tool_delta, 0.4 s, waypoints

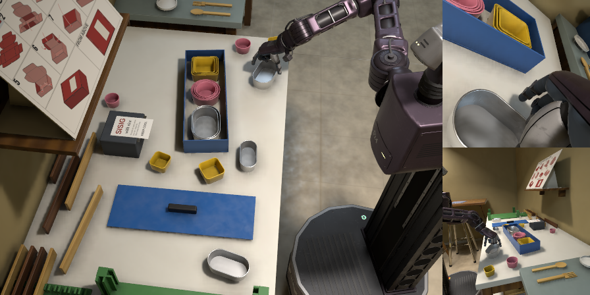R 153 1141 1214, 0 100 0, -89 0 46, 59, tips 13 -9 103, 13 88 104, 5 37 62, -8 34 55, -18 33 50. Base. Camera 1196, 0 79 61, 100 0 0

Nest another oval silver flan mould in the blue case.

R500500514500500500501t499499500i500502500m500500499r500500500l500500499 B500500500
